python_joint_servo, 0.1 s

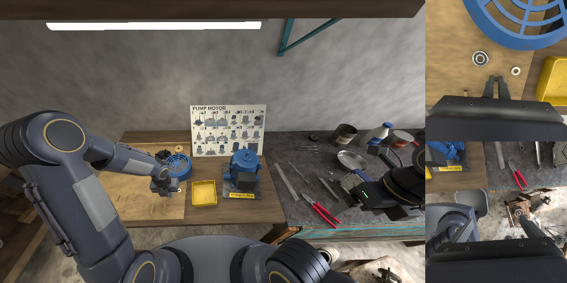R joints -28 -40 -24 115 -36 104 1, 173 -380 1172, 0 0 -100, 0 -100 0, 104. L joints -5 32 -4 125 -39 29 37, 358 193 889, 0 0 -100, 0 -100 0, 9. Torso joints 561. Base. Camera 51 -3 1575, 69 -2 -73, -3 -100 0
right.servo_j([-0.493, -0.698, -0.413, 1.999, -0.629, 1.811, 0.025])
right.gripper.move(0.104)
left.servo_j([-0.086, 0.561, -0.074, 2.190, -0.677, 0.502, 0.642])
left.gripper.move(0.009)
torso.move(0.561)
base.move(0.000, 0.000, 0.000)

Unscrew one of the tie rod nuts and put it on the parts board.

left.servo_j([-0.092, 0.577, -0.084, 2.188, -0.687, 0.487, 0.655])
left.gripper.move(0.000)
